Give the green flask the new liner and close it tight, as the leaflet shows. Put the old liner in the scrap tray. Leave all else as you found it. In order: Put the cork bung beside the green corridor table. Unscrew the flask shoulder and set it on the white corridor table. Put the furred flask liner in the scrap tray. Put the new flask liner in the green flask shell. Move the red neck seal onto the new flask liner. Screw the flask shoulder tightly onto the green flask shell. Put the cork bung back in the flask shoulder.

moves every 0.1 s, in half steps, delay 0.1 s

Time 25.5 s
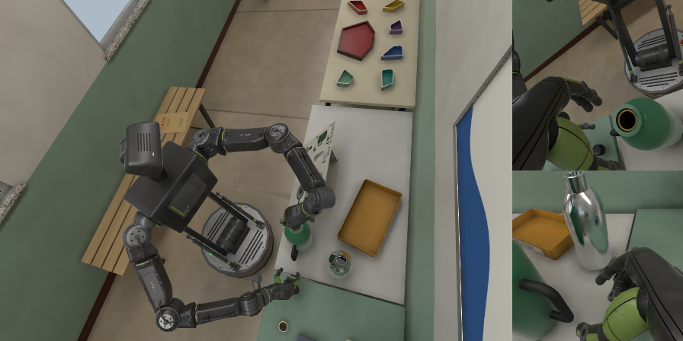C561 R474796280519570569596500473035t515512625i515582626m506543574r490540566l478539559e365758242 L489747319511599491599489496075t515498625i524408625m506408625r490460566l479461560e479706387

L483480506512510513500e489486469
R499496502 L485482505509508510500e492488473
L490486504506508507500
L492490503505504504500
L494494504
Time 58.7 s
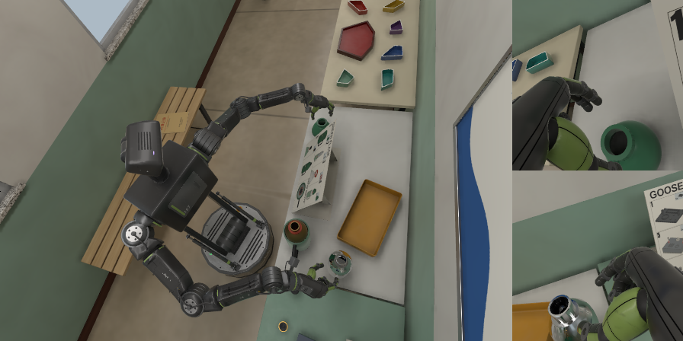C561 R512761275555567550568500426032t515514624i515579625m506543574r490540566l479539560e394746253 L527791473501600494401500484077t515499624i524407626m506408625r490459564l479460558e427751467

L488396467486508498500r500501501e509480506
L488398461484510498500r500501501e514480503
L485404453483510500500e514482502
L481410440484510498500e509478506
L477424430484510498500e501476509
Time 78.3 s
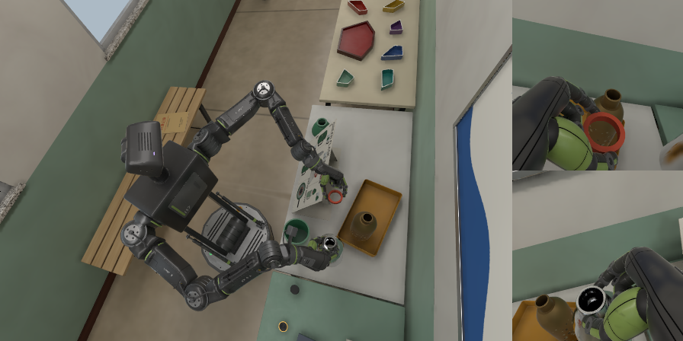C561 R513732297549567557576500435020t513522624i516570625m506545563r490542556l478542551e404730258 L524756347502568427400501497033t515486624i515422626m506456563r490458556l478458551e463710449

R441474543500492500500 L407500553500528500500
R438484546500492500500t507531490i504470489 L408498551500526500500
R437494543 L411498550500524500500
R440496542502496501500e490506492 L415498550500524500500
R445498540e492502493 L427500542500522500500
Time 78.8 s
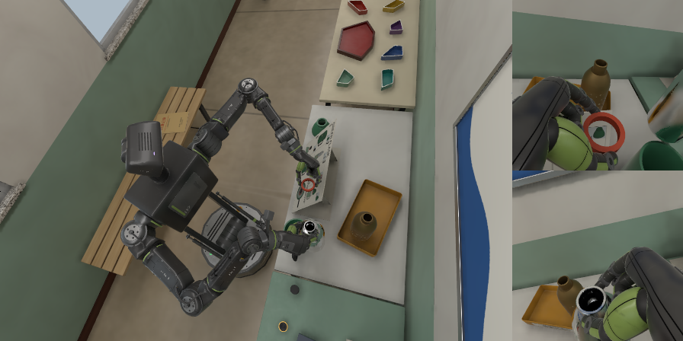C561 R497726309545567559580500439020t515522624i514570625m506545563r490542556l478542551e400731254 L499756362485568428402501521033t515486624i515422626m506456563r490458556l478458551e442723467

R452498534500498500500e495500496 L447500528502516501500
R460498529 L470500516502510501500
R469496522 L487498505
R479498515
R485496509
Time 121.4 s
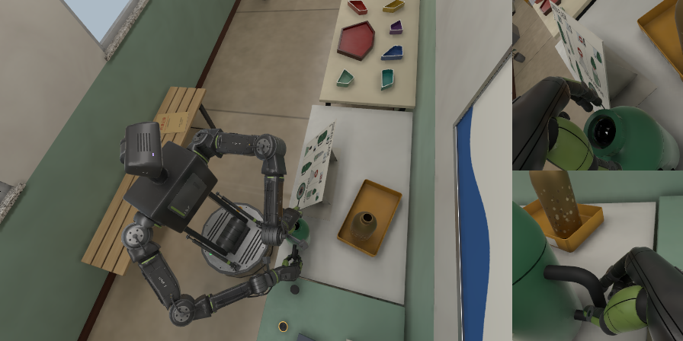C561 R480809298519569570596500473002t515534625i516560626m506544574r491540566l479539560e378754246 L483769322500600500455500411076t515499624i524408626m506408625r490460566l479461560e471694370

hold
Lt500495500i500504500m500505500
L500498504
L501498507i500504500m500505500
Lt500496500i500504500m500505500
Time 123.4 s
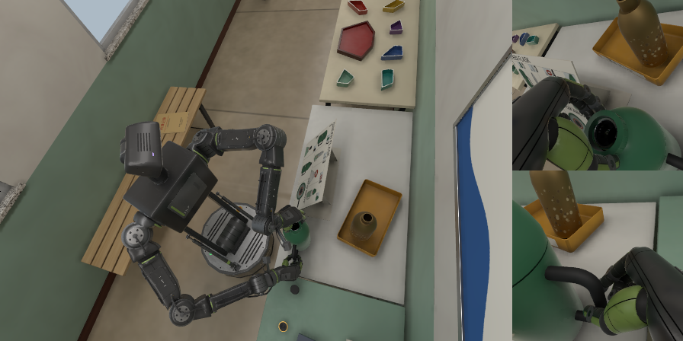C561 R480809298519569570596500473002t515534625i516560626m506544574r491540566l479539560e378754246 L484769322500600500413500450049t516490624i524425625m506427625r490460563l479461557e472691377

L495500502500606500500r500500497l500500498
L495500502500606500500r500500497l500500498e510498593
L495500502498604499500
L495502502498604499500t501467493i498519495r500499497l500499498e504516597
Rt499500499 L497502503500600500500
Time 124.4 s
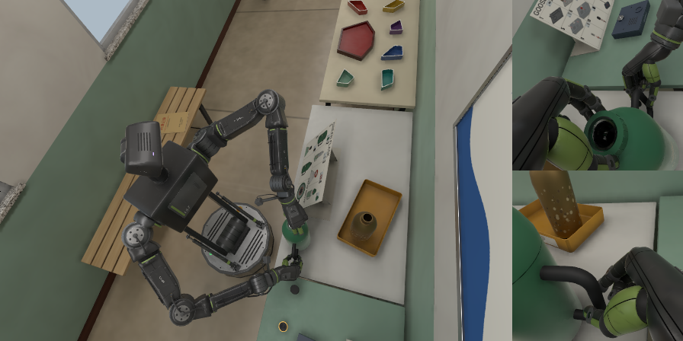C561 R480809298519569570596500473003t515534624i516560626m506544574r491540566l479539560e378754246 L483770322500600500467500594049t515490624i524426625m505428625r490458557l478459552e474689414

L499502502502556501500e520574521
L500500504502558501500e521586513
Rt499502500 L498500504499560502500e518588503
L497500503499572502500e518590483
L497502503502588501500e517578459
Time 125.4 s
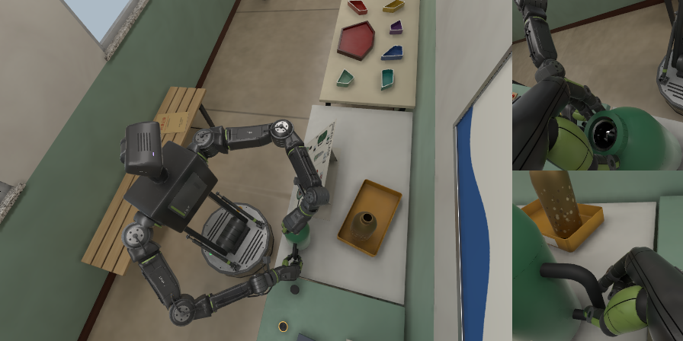C561 R480809298519569570596500473003t514533625i516560626m506544574r491540566l479539560e378754246 L483770322500600499592500540049t517491624i523426625m505428625r490458556l478458551e481719401

L499502502503564499500t497466493m501514495
Rt500504499 L498502504503538499500
Rt500507499 Lt491466493
Rt500509498 Lt488466493m501512496
Rt500511497 Lt486466493
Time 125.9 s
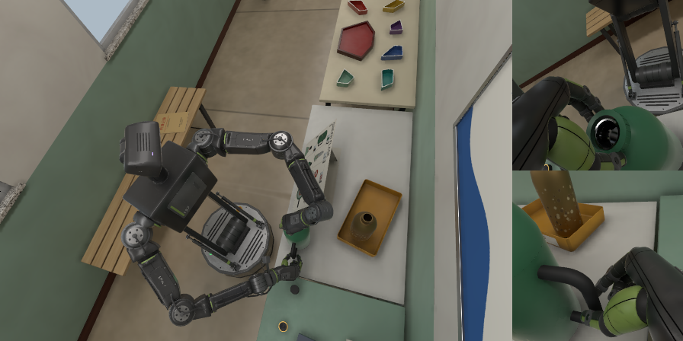C561 R479809298519569570596501474008t515528626i516560626m506544574r491540566l479539560e378754246 L483770322500600499600500501048t524491624i523426625m505430625r490458556l478458551e480718386

Rt500512497
Rt499500497i499511500 L501500503t494483498i500509498m500506498
R502494496t499485498i500523500 Lt501500500i500501500m500501500
Rt499482498i500520500 L499498502t500502500i500498500m500498500
Rt499483498 Lt499504500i500496500m500496500
Rt500492500 Lt497508500i500488500m500484500r500501502l500501501
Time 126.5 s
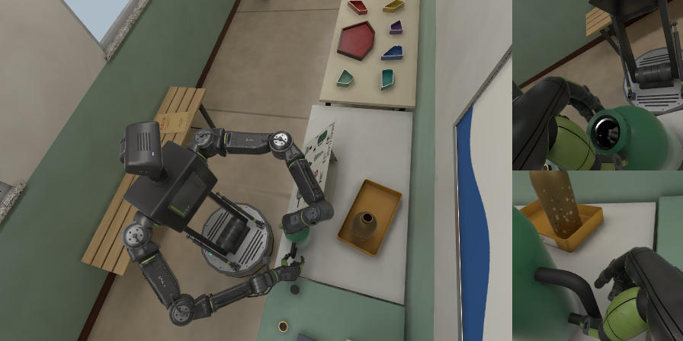C561 R480809298519569569596500473029t515518624i515579626m506544574r491540566l479539560e378754246 L483770322500600500600500500052t525493624i523424625m505428625r490458556l478458551e480717386

R497496503t500498501 L499498502500502500500t494510500i500482499m501477499r500503503l501502504
R495490496 L499488502t494504500i500484499m501480499r500502506l500501503
R492478484t500502501 L497470501t495499500i501494500m501493500r500501504l501502505
R488464467 L498456506500498500500t497497500i501501500m500501500r500500503l500500503
R483454452 L498452514502492501500t498498500r500500502l500500503e500476515
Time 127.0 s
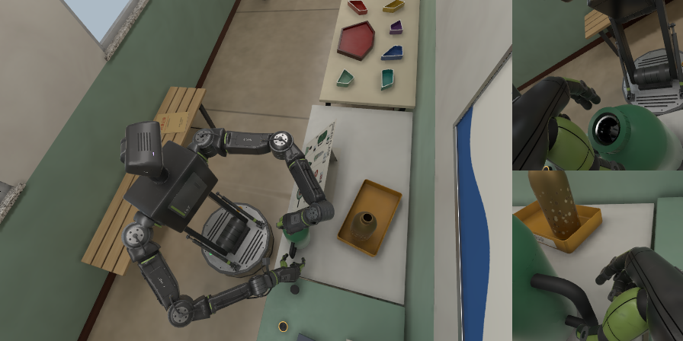C561 R479807296519569570596501473037t515510624i515582626m506544574r491540566l479539560e377753244 L483767322500600500600500499082t517501624i523404625m506404625r490460561l478460555e480716386

R479460446498508499500 L502460520504482502500i500502500m500502500r500500502l500500502e500476526
R475476449498520499500 L505470524506472500500r500500502
R471492456499530502500 L508482529507466503500r500500502
R469498455500534500500 L509484532506464502500r500500502l501500501
R469506453500536500500 L511486532506464502500
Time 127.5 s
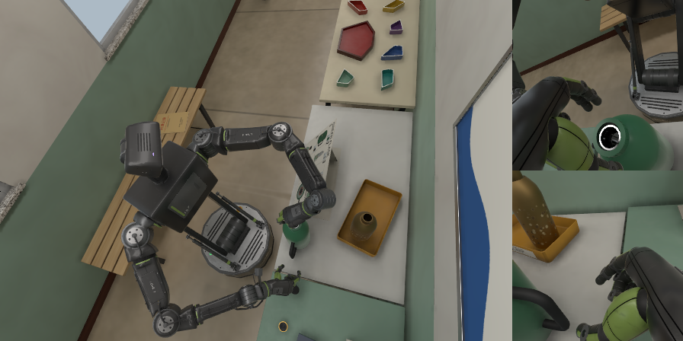C561 R474799282528570565592500461036t515511625i515582626m506544574r491540566l479539560e366748237 L485758327499600504598501518077t516499624i524408625m506407625r490460565l478460558e480711394

R470508451499538502500 L510484534506464502500l501501501
R468508450497538501500 L510486534507464503500
R470506451497536501500 L510486534507464503500
R470506451497536501500 L510486534506464502500e495490543
R470506451498536499500e466522510 L510486534505466504500e493490545
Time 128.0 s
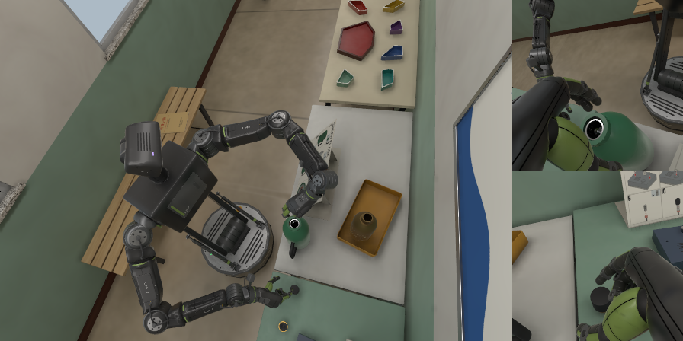C561 R467802267548571552573501432036t515511625i515582626m506544574r491540566l479539560e351760240 L488755336494599509586500551077t516499624i524408625m506407625r490460566l479461560e480711407

R472506456498534499500 L510486534504466506500e491492544
R476504462499528502500 L511486532504464506500e492498542
R484504476499520502500 L510488534504464506500e488498545
R494500489 L510486534504464506500e490498541
L510486534504466506500
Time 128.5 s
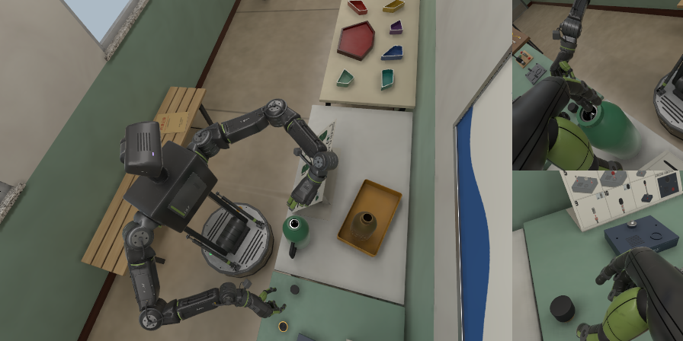C561 R461803256560572535551500414036t515511625i515582626m506544574r491540566l479539560e344764242 L491752345486599510564501576077t516499624i524408625m506407625r490460566l479461560e477709420

L511486532504466506500
L510488534504464506500
R497498501 L510486534504464506500
L510484534502466505500
L510484534501466507500
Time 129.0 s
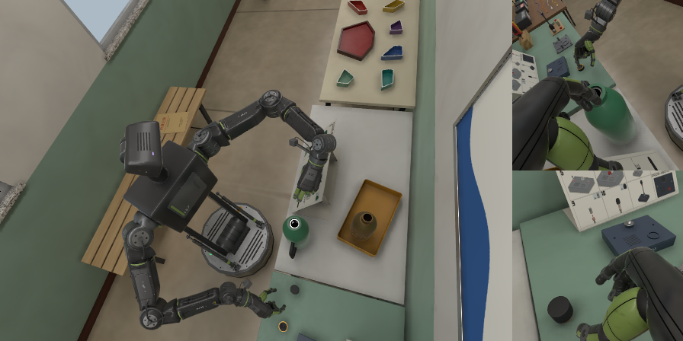C561 R461804256560572535550500414036t515511625i515582626m506544574r491540566l479539560e344764242 L494748354477597508535500594077t516499624i524408625m506407625r490460566l479461560e473709432

L509486536501464507500
L510486534500464506500
L510486534500466506500
L509486536501466507500
L506486533501468507500
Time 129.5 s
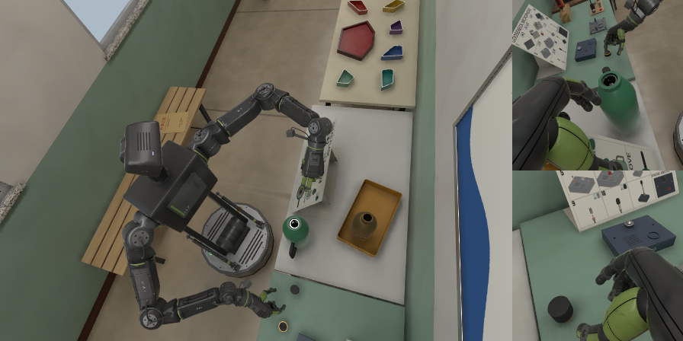C561 R461803256560572535551500414036t515511625i515582626m506544574r491540566l479539560e344764242 L497745363470595500502501600077t516499624i524408625m506407625r490460566l479461560e467710444

L507488526500472506500
L503492519500480504500
hold
hold
hold
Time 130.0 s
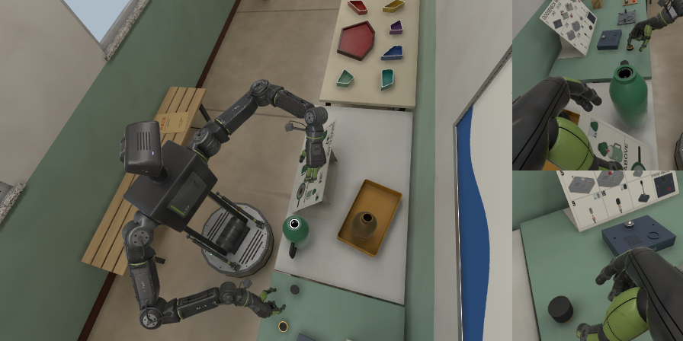C561 R461803256560572535551500414036t515511625i515582626m506544574r491540566l479539560e344764242 L499743369466594493481500598077t516499624i524408625m506407625r490460566l479461560e462712450

L498496499
hold
hold
hold
R512510507
R526522515
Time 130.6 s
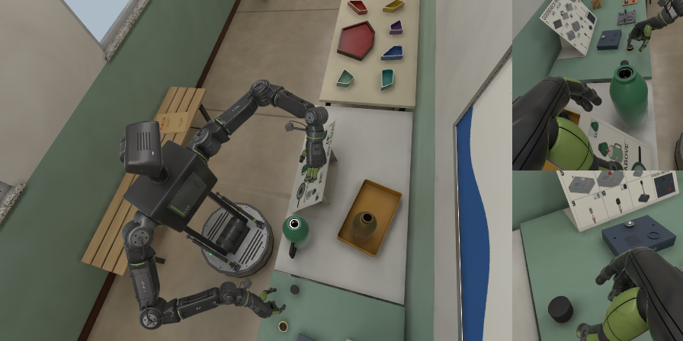C561 R461803256560572535551500414036t515511625i515582626m506544574r491540566l479539560e344764242 L499743369466594494481500598077t516499624i524408625m506407625r490460566l479461560e462712450

R540532525
R544536529
R539534527
R528532520
R522528515
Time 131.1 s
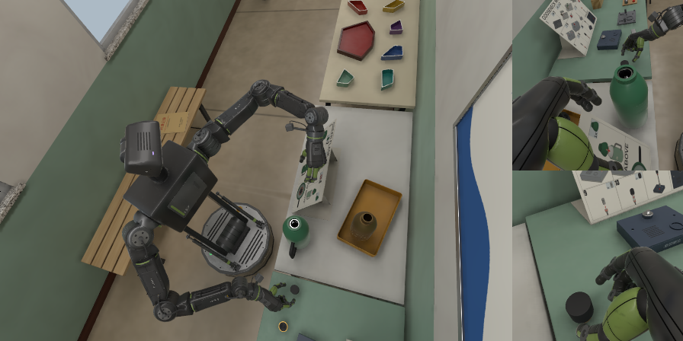C561 R471812262560572535551500414036t515511625i515582626m506544574r491540566l479539560e355771249 L499743369466594494481500598077t516499624i524408625m506407625r490460566l479461560e462712450

R517522511
R509510506
R501502503
hold
R498498499
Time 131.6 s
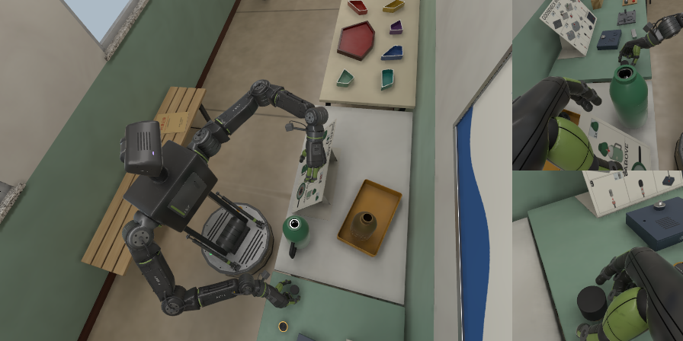C561 R476817264560572535551500414036t515511625i515582626m506544574r491540566l479539560e359774253 L499743369466594494481500598077t516499624i524408625m506407625r490460566l479461560e462712450

Rt500504500i500496500
hold
Ri500495500
Rt500504500i500495500
Rt500504500i500495500
Rt500504500i500494500
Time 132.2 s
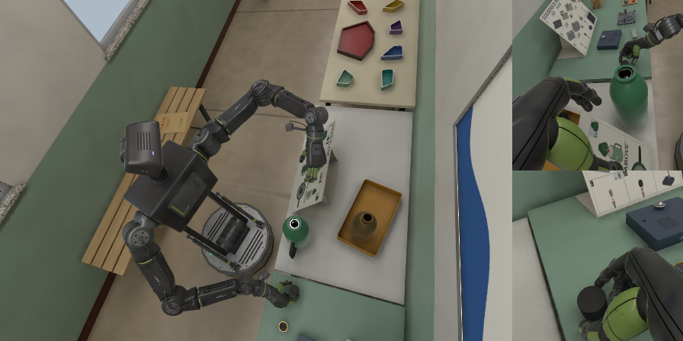C561 R476817264560572535550500414028t515517625i515575626m506544574r491540566l479539560e359774253 L499743369466594494481500598077t516499624i524408625m506407625r490460566l479461560e462712450

Rt500504500i500494500
Rt500505500i500494500
Rt500505500i500494500
Rt500504499i500495499
Rt501509498i501490497m500500498r499500498l500500498
Rt501514497i502486496m500500497r500500497l501500497
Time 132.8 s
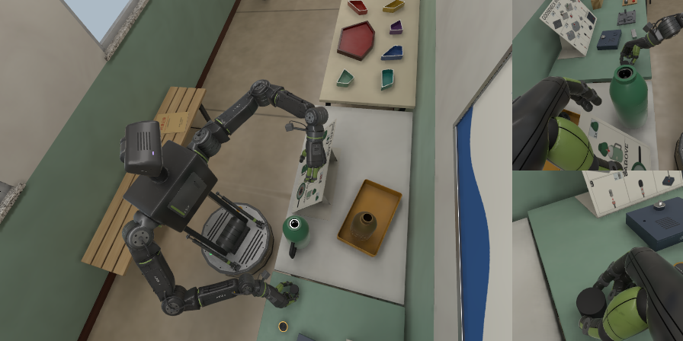C561 R476817264560572535550500414021t515520625i515569626m506544574r491540566l479539560e359774253 L499743369466594494481500598077t516499624i524408625m506407625r490460566l479461560e462712450

Rt501515497i502486496m500500497r500500497
Rt501516496i502485496m500500497r500500497l501501497
Rm500500497r500500497
Rm500500497r500500497l500500498
Rt501515497m500500497r500500497l500500498
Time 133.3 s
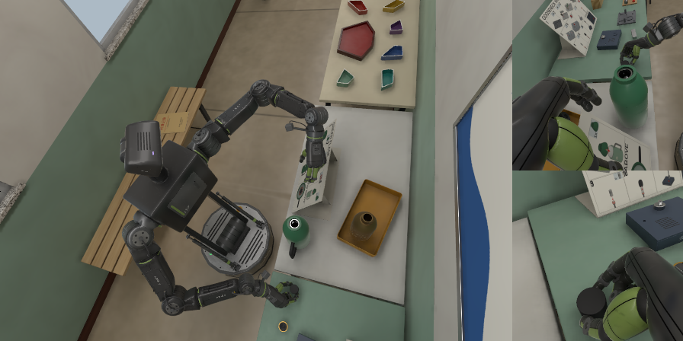C561 R476817264560572535550500414020t515521624i516568625m507544569r490540561l479540555e359774253 L499743369466594494481500598077t516499624i524408625m506407625r490460566l479461560e462712450

R498494499
R498478499m500500497r500501497l500501498
R497456501e503482482
R497436512500496500500m500500497l500501498e504474474 Le498494499
R497424523500490500500m500501498r499501499e506472474
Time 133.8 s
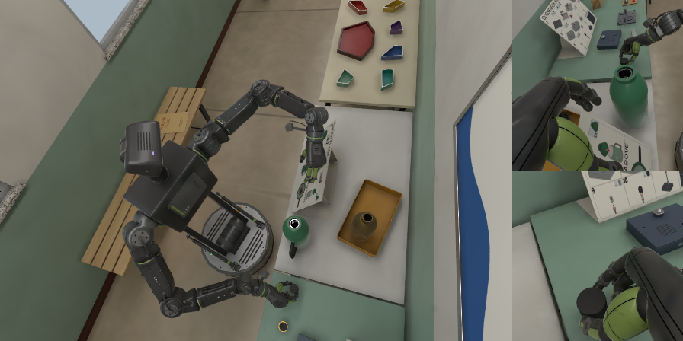C561 R476811265560572535551500414020t515521624i515568625m507544565r491541557l479541552e359773252 L499743369466594494481500598077t516499624i524408625m506407625r490460566l479461560e462712450

R498412536500486500500e512468475
R499404545500482500500e517462474
R499404549500480500500t502516497r500502499l500501500e522462479
R499402551502480501500e525460480
R498406553502480501500e530462484
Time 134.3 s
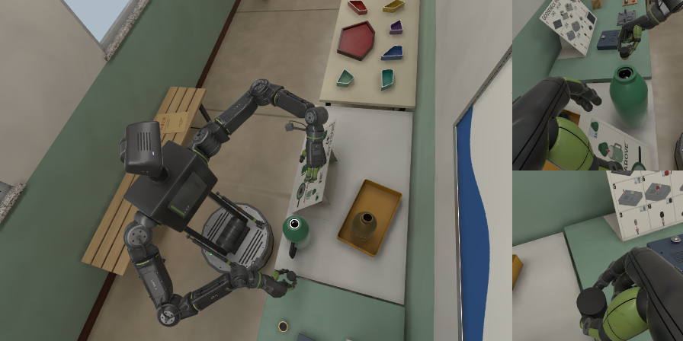C561 R475787276554572543563500422020t515521624i515568625m507545563r490543556l478542551e362764245 L499743369466594494481500598077t516499624i524408625m506407625r490460566l479461560e462711450

R499406556501480498500e535462488
R499410562501482498500
R498414568500482500500
R497422570500484500500
R499430566500484500500
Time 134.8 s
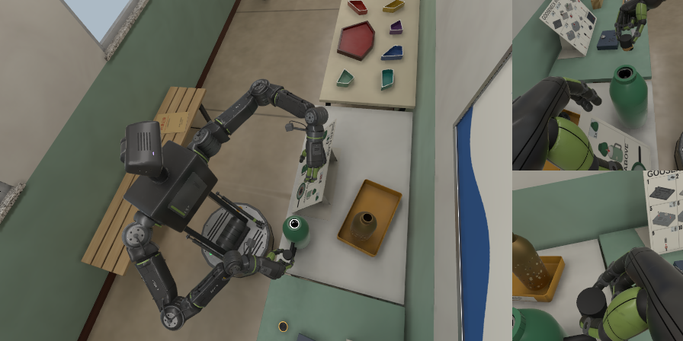C561 R475763294546572552575500434020t515521624i515568625m507545563r490543556l478542551e372754243 L499743369466594494481500598077t516499624i524408625m506407625r490460566l479461560e462711450

R499448551502486501500
R497464533502492501500 L496498498
R496482516500496500500
R496492505
hold
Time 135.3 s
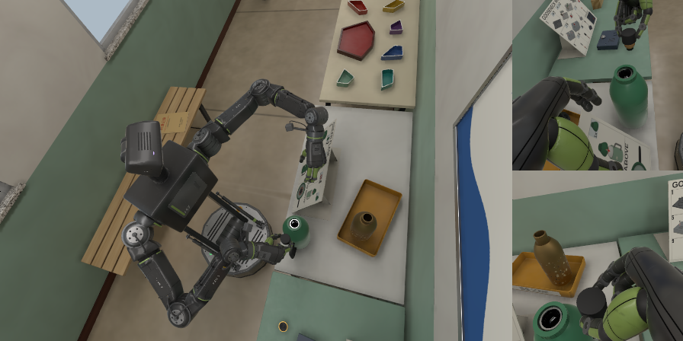C561 R475753304541572556581500441020t515521624i515568625m507545563r490543556l478542551e381749245 L499743369466594494481500598077t516499624i524408625m506407625r490460566l479461560e462711450

hold
R506500517e516496509
R515500536e533496520
R523502550499500502500
R526502558
R525502560499500502500
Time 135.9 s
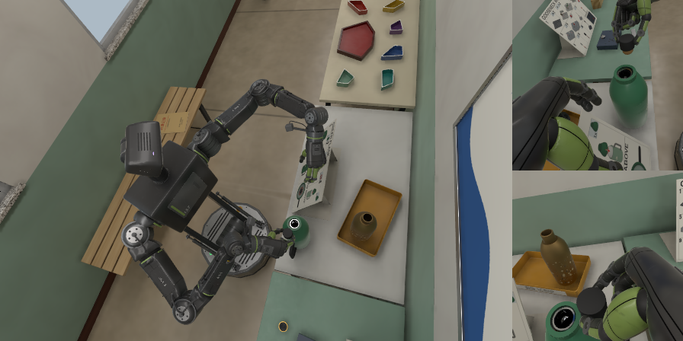C561 R478754311540573556581501441020t515521624i515568625m507545563r490543556l478542551e387749249 L499743369466594494481500598077t516499624i524408625m506407625r490460566l479461560e462711450

R521504554
R511508532
R503512514
R498518504
R498520499
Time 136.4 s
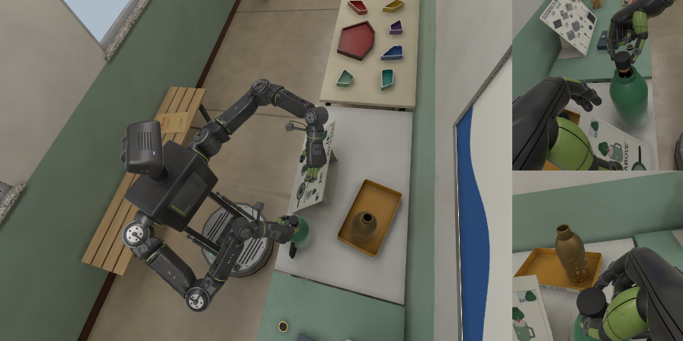C561 R484756323539573556581501441020t515521624i515568625m507545563r490543556l478542551e396750257 L499743369466594494481500598077t516499624i524408625m506407625r490460566l479461560e462711450

R496520498e496506500
R496522498e496504500
R496522498
R496520498
hold
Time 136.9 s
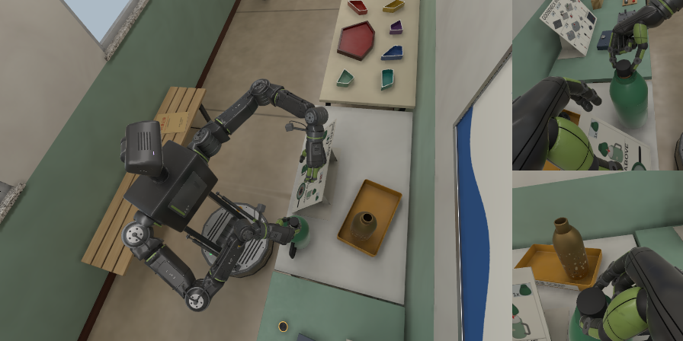C561 R484762323539573556581501441020t515521624i515568625m507545563r490543556l478542551e394753257 L499743369466594494481500598077t516499624i524408625m506407625r490460566l479461560e462711450

hold
Rt501512498i501489497
Rt500504499i500496499
R496498498t500499500i500501500
Rt500497500i500503500
Rt500495500i500505500
R496496498t500485500i500517500m500499505r500498504l501498503
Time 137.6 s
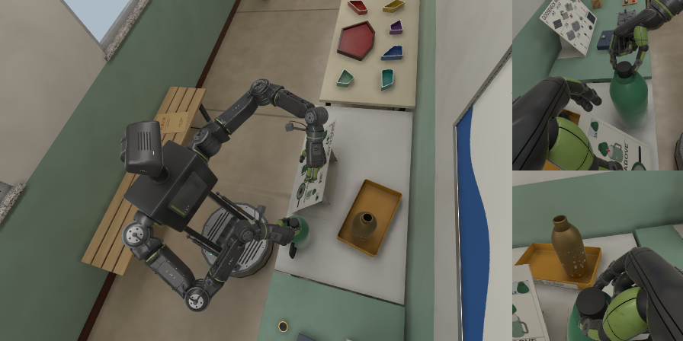C561 R483764323539573556581501441023t515519624i515570625m507545563r490543556l478542551e393754257 L499743369466594494481500598077t516499624i524408625m506407625r490460566l479461560e462711450

R491484490t500489500i500514500m500499506l500499503
R485470479t500494500m500500506r500498507l500499504
R479456466m500500506r500500504l500499502
R478446452t500501500m500500505r500500504l500500502
R491440438r500500502l501498503
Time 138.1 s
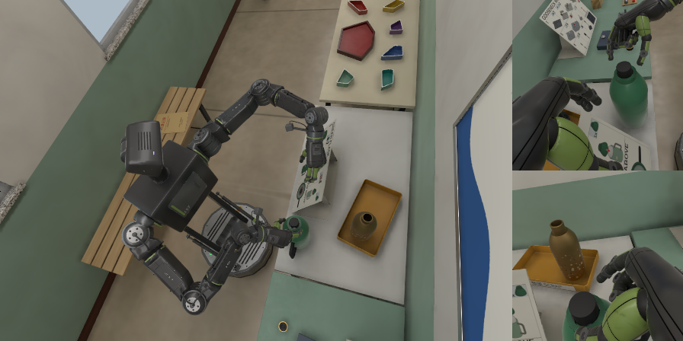C561 R481758318539573556581501441042t515507624i515586625m507544570r490541562l478540555e391751254 L499743369466594494481500598077t516499624i524408625m506407625r490460566l479461560e462711450

R503440428r500500502
R510444427m500500501r500500502l501499503
R512448434
R510460450e494468483
R505474467
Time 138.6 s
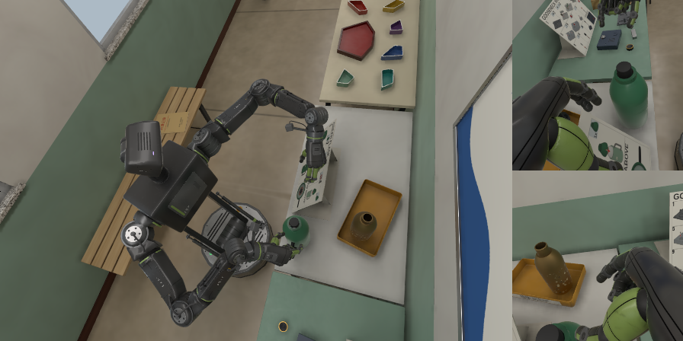C561 R482743300539573556581501441041t515508624i515586625m507544574r490541566l479539559e387742246 L499743369466594494481500598077t516499624i524408625m506407625r490460566l479461560e462711450

R500486483
hold
hold
hold
hold
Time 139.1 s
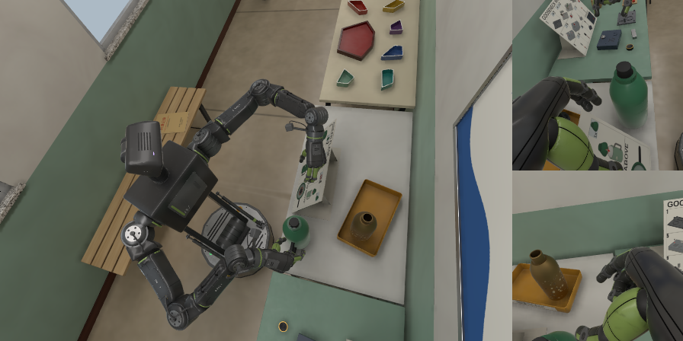C561 R483740296539573556581501441041t515508624i515586625m507544574r490541566l479539560e386739244 L499743369466594494481500598077t516499624i524408625m506407625r490460566l479461560e462711450

hold
hold
hold
hold
hold
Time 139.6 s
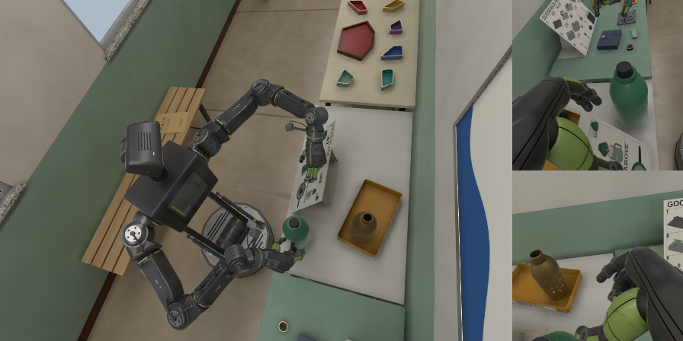C561 R483740296539573556581501441041t515508624i515586625m507544574r490541566l479539560e386739244 L499743369466594494481500598077t516499624i524408625m506407625r490460566l479461560e462711450

done
